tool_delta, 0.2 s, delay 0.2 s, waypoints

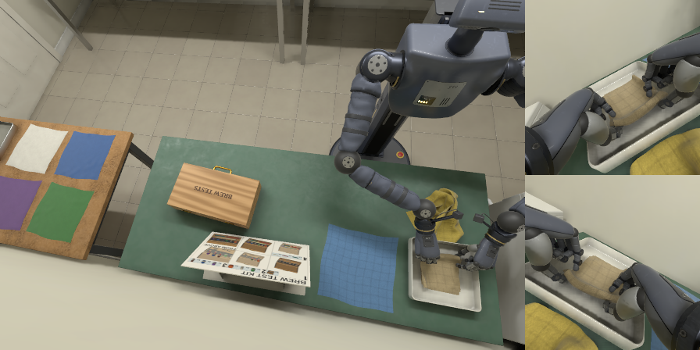R 534 1132 74, 27 94 -23, -7 -22 -97, 9, tips 15 30 124, 15 64 126, 6 44 74, -10 40 66, -22 39 59. L 635 1131 55, -34 93 -11, 28 21 94, 10, tips 15 -29 125, 15 -65 125, 6 -43 74, -10 -40 66, -21 -39 59. Base. Camera 1960, -9 93 35, 100 10 0

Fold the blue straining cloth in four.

R501495499506500502501t500499500i500499500m500500500r500501499l501500500 L501505499493500498501t500500500i500500500m500500500r500500499l500500500 B500500500
